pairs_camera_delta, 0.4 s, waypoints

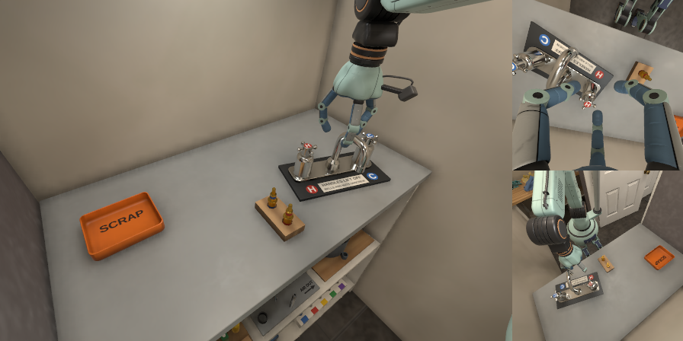R 193 -86 560, -5 77 64, -92 21 -32, 57, tips 0 -37 147, 32 18 147, -32 18 147. Base. Camera 490, 5 -76 -64

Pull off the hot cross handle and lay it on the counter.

position x=-50 y=-25 z=+45 rotation rx=-1.4 ry=+25.8 rz=+22.2 grip=+1 thumb thumb_x=+0 thumb_y=+0 thumb_z=+0 index index_x=+0 index_y=+0 index_z=+0 middle middle_x=+0 middle_y=+0 middle_z=+0
